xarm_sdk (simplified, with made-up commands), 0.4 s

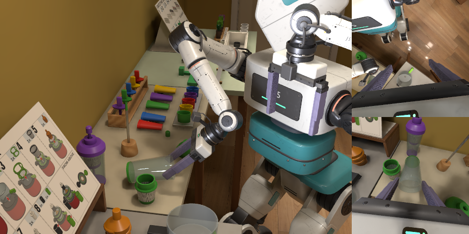R 463 -133 833, 55 -48 -68, -66 -75 0, 79. L 314 202 1108, 0 0 -100, 0 100 0, 128. Base. Camera 1133 820 1663, -52 -70 -49, -80 60 -1
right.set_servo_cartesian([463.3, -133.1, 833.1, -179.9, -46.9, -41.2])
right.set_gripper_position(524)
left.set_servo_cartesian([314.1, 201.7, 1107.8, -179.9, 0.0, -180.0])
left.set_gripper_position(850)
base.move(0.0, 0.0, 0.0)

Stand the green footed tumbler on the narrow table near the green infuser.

right.set_servo_cartesian([457.4, -147.2, 880.6, -180.1, -23.5, -42.6])
right.set_gripper_position(484)
left.set_servo_cartesian([314.0, 201.5, 1107.9, -179.9, 0.0, -180.0])
base.move(-0.2, 0.1, 0.0)
